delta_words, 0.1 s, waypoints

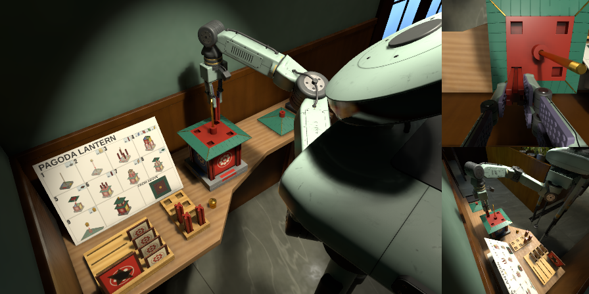R -41 590 951, 0 100 0, -81 0 -59, 21. Base. Camera 889, -2 66 75, 100 4 0

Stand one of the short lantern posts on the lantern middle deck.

R left 2 down 11 ccw 1 close 11 B500500500
